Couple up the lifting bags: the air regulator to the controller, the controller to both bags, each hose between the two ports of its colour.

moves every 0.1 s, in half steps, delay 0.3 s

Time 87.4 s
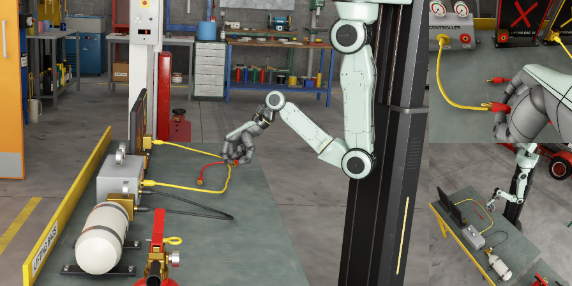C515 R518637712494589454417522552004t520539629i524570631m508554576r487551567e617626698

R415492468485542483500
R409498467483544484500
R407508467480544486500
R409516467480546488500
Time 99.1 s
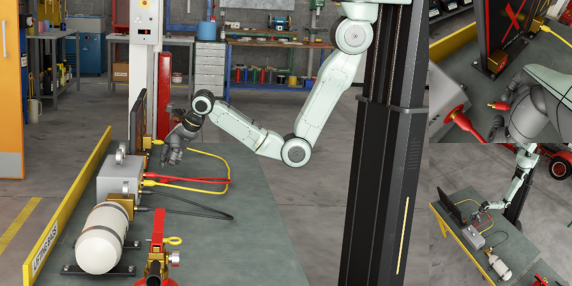C515 R463642710473589463459524588019t522530628i523583630m508553588r486549579e575622704

R516512524511484515500
R512510519508490510500
R506506509
hold
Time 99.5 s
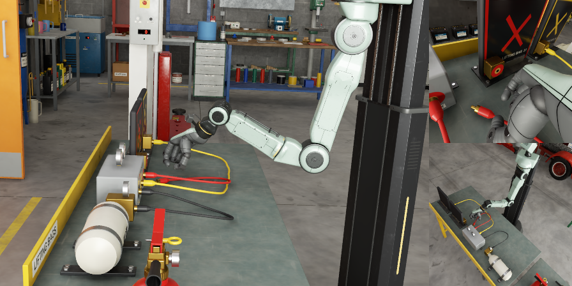C515 R467646718467590471440504580020t522529628i523583630m508552589r486548580e589625704

R498500502500500500500
hold
R500500500
R498500498
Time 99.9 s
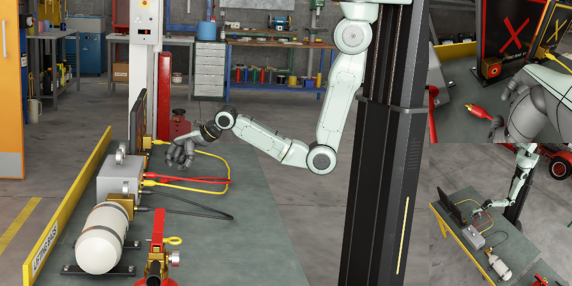C515 R468647720466590472437500578020t522529628i523583630m508552589r486548579e591625704

R489504492500502500500
R479510483500506500500
R472518478500510500500
R470524476500510500500
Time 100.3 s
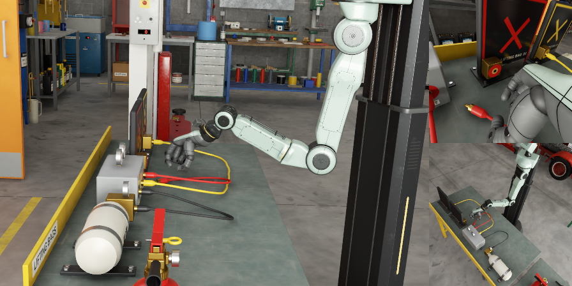C515 R467647720466590472437500578020t522529628i523583630m508552589r486548579e590625704

R474528478500508500500
R481528484500506500500
R490526490500504500500
R495522497
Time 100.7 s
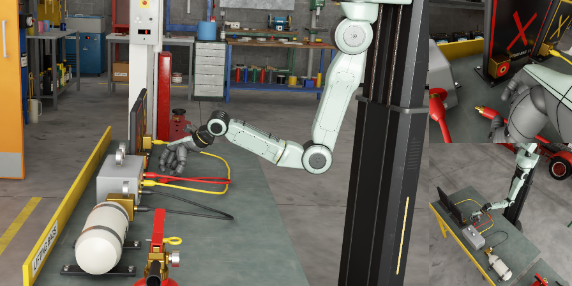C515 R461652715464590475443500582020t522529628i523583630m508552589r486548579e585625703

R498518498
R500512500
R500508500
hold
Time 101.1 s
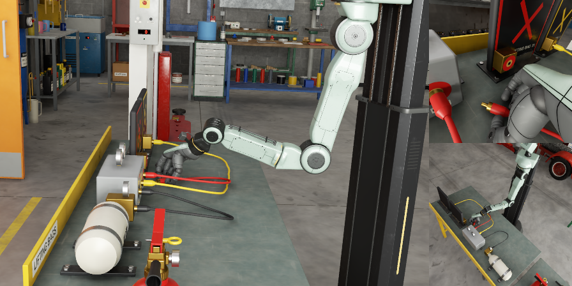C515 R459657714464590475444500583020t522529628i523583630m508552589r486548579e585624703

hold
Rt500503501i500497501
Rt499504501i500496501
Ri500495500
Rt500503500i501495500
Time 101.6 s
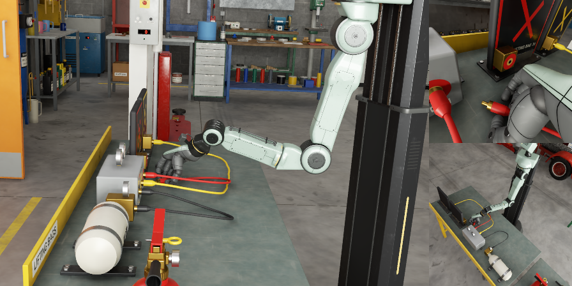C515 R459658714463590475444500583019t523529628i523582630m508552589r486548579e585624703

Rt500503500i501495500
Rt499503500i500495500
Rt499503500i500495500
Rt499503500i500495500
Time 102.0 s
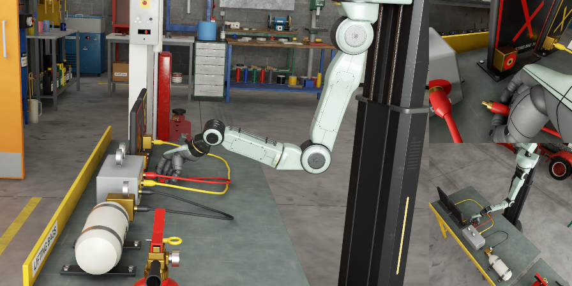C515 R459658714463590475444500583011t523533629i524576631m508552589r486548579e585624703

Rt499503500i500495500
Rt499502499i500498499
Rt500508496i501492495m500500497r500500497
Rt501514494i503487492m500499496r500500496
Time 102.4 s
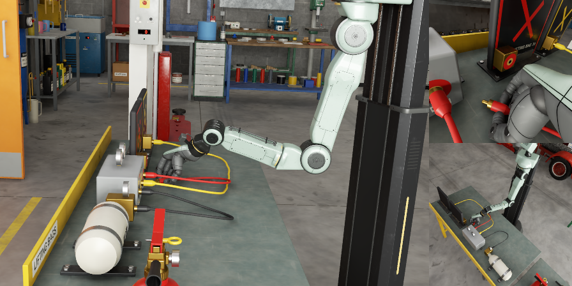C515 R459658714463590475444500583006t523536629i524571631m508552589r486548579e585624703

R502494500498502498500t501515493i503485491m500500496
R506478501496504497500t501516494i503484492m500500496r500500497
R509462506489512494500t502514495i503486493m500500496r500500497
R509454514477524485500t502510497i502490496m500500496r500500497
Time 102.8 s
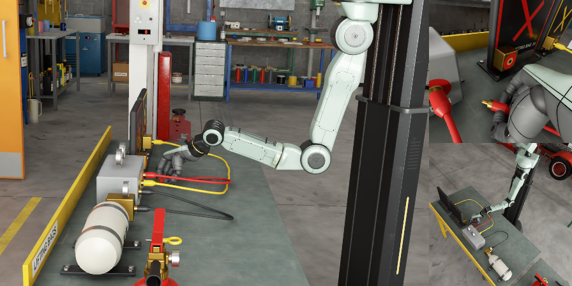C515 R460657714464590475445501584003t522538627i524570630m508552586r486548576e585624703

R507454524469532481500t501507497i500492496m500500496r500501497
R507460538465536481500t502509496i501490495m500500496r500501497
R506472550461536480500t502511496i502488494m500500496r500501497
R503482558460536484500t502513495i502487493m500501497r500501497
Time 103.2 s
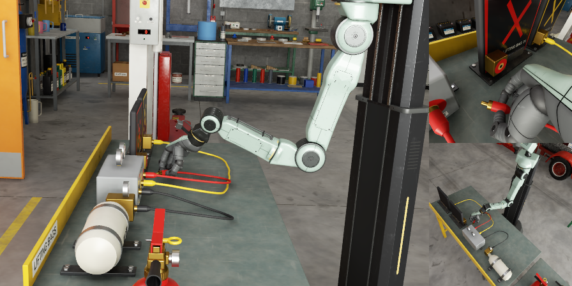C515 R462648717467588465463522590004t522538628i524570631m508552580r486549572e578623704

R497492555464534488500t502515494i502485492r500501498
R491500543469528492500t502516493i503484491m500502499r500502498
R486506530476522495500
R482508519482518496500t503514494i502486492
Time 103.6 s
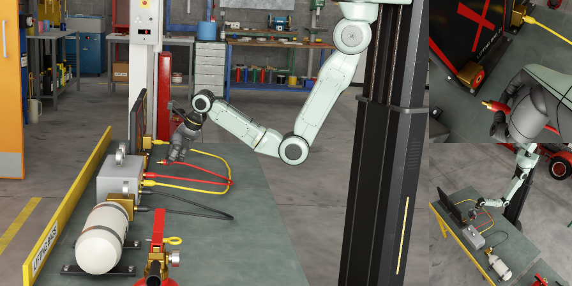C515 R462644728465579450491550586004t522538628i524569630m508553576r486550568e567619711

R484508509486512497500t504510496i496490494m500500499
R485508503490508500500t504507497i496493496
R489504502t503507497i499493496
R496500501500502500500
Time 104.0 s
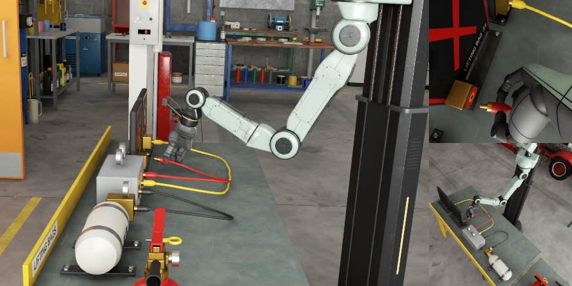C515 R458645731461573444501561579005t522538628i526569630m508554575r486552567e562616715

Rm500500501
R500500498
hold
R498500500500498500500
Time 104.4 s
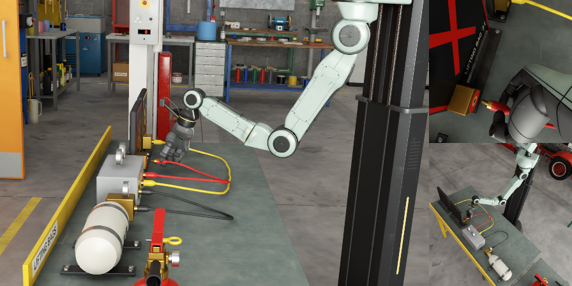C515 R457646731460572444503562578005t523538628i524570631m508554575r486552567e561615715

R492498498500496498500
R490498498500496498500
R490498498
R490498498
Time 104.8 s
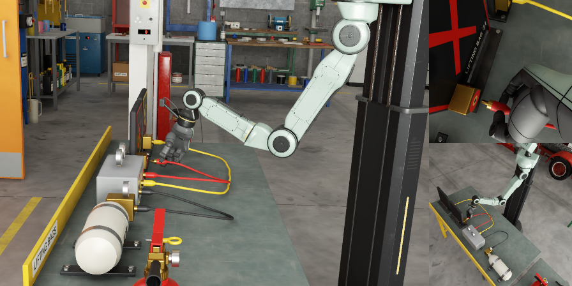C515 R456646731461573443502562578005t523538628i524570631m508554576r486552567e560615716

R490498500
R490500500
R488500500
R492500498
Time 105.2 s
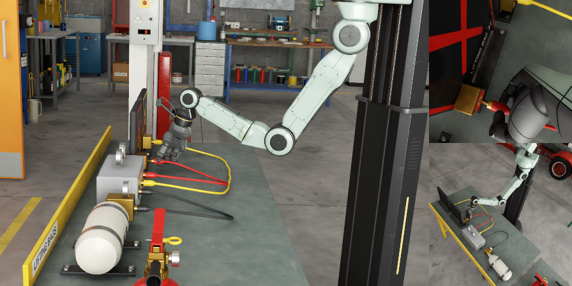C515 R454646731461573443502562578005t523538628i524570631m508554576r486552567e558614716

R496500499
Rt502508497
Rt502510496i502490495
Rt502512495i502489494
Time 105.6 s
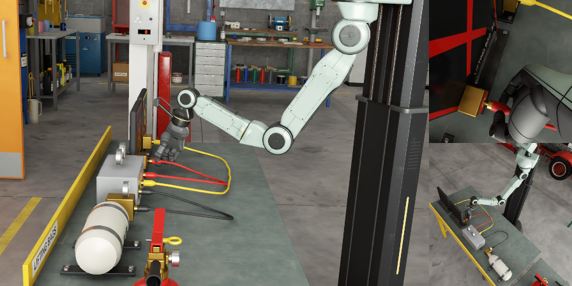C515 R452646731461573443502562578005t523538628i524570630m508554576r486552567e556613716

R496498499t503519491i504482489m500500501r500500501
R490496498t505529484i506474482
R486496497t506531481i507472479
R483494494t505531481i507470478
R481494494m500500499r500500499
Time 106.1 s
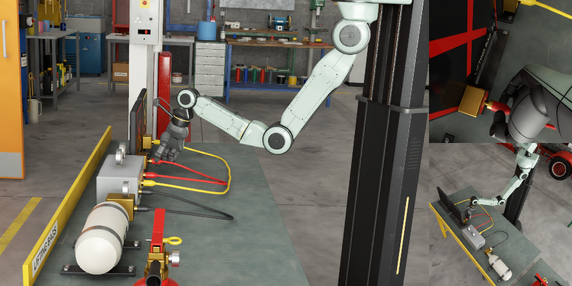C515 R452646731461573443502562578004t523539628i524570630m508554576r486552568e556613716

R477492491t505530482
R475492491t506529483
R475490491500498502500
R475490491t505528483
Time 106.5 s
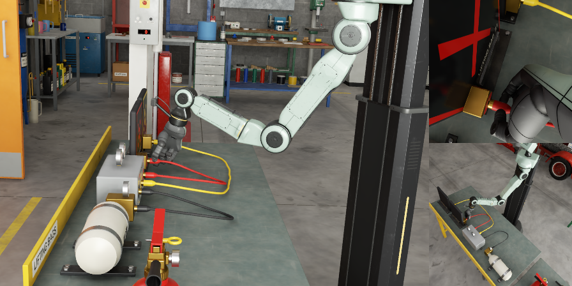C515 R450645730462573443503562578002t522541627i524571630m508554576r486552567e554612716

hold
hold
hold
hold
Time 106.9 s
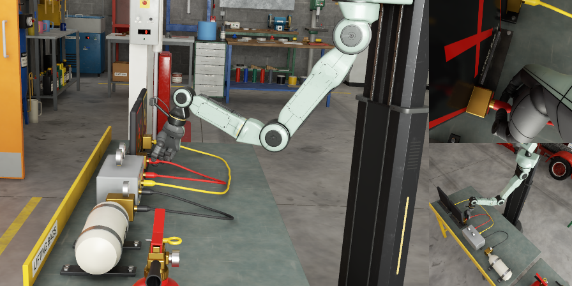C515 R449645730461572443503563578001t520543626i524573631m508554576r486552567e553611716

R488496498
R496500501
R499502504
R501502504
R501502504
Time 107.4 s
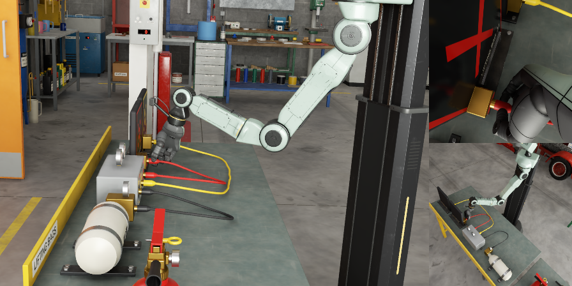C515 R449645730461572443502563578001t520543626i524573631m508554576r486552567e554612716

R501502504
R501502504
hold
Rt504522487i505474484
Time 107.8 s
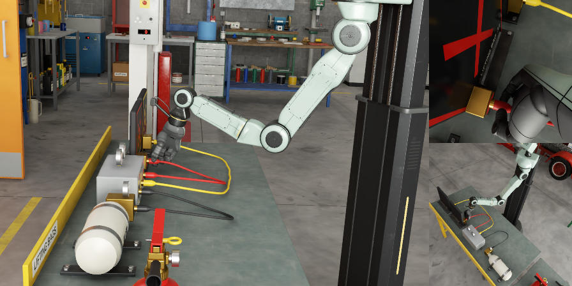C515 R449645730461572443501563578002t521543627i524573631m508554576r486552567e554612716

R499502504t501508496i501490496
Rt500501500i499500500
Rt501500500i500501500
R500498500i500501499
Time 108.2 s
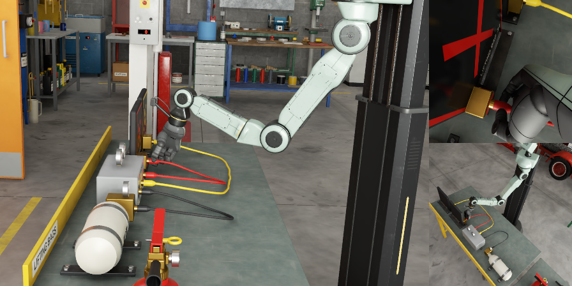C515 R449646730461572443501563578002t521542627i524572631m508554576r486552567e554612716

R507480506t501501499i500501499
R518456510t501499499i500503499
R529432510t500494500i499506499m500499504r500499504
R532424504t501490502i499509500m500499507r500499506
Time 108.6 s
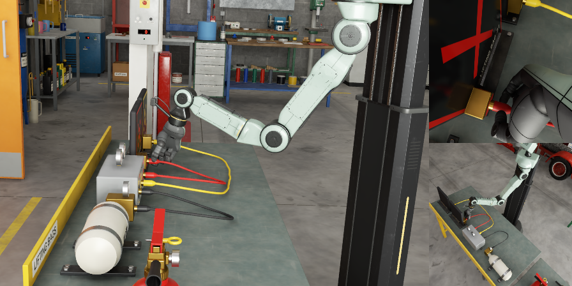C515 R449645731462572443501563578006t521539627i524574631m508554576r486552567e554612717

R529428498t501488502i499510500m500500507r500499506
R524440495t500489501i499510500m499500507r500499506
R518452493i499506500m499499506r500499506
R513464495t500496500m500499505r500498505
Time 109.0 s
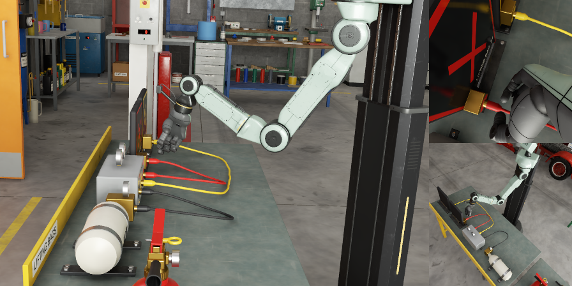C515 R455630733461572443501562578016t522532628i523582630m508553581r486551572e554611718

R509480496
hold
R500500500
hold
